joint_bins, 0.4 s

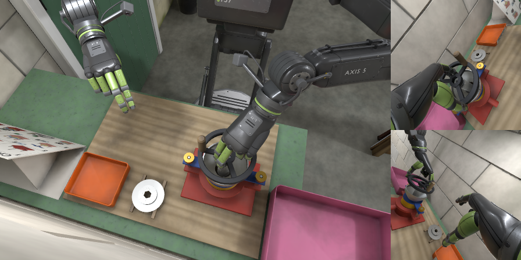R joints 51 71 -39 119 83 -40 3, 497 -207 303, 38 33 -86, 66 56 51, 96, tips 15 -12 123, 23 106 124, 6 106 125, -10 40 66, -21 39 60. L joints 97 37 -91 102 73 -62 40, 532 74 239, 0 0 -100, -86 50 0, 82, tips 15 2 125, 24 -95 126, 6 -94 125, -10 -41 58, -21 -41 53. Torso joints 456. Base. Camera 778 65 787, -43 -15 -89, -27 96 -3

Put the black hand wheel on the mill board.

128 128 128 128 128 128 128 255 128 128 128 128 128 128 128 128 128 128 128 128 128 128 128 134 129 139 137 147 121 108 178 128 128 128 128 128 128 128 128 128 127 126 126 128 128 128 128 128 128 128
